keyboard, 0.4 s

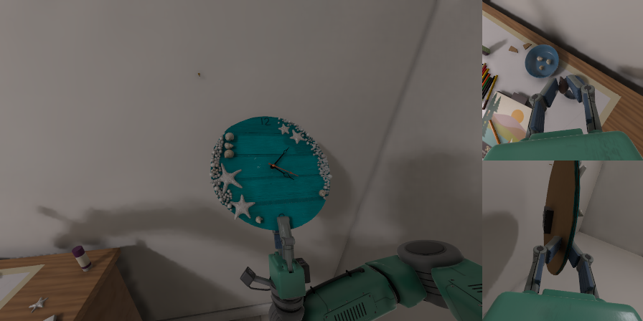R 88 256 266, -6 -88 47, 11 -47 -88, 6. L -786 377 256, -51 77 39, 61 0 80, 17. Base. Head -7 23. Camera 533, 0 40 92, 100 0 0

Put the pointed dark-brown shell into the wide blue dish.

R> x6 L> x17 B 11 0 0.0
